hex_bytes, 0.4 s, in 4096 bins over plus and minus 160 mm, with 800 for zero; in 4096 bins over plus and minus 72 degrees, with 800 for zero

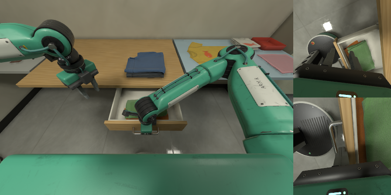R -2 515 199, -1 100 5, -1 -5 100, 0. L -235 314 277, 0 100 -1, 53 1 85, 42. Base. Head 0 52. Camera 1245, 0 79 62, 100 0 0

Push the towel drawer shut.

7FAA6A84572C7FB802F378008008008008008009EF800800800800800
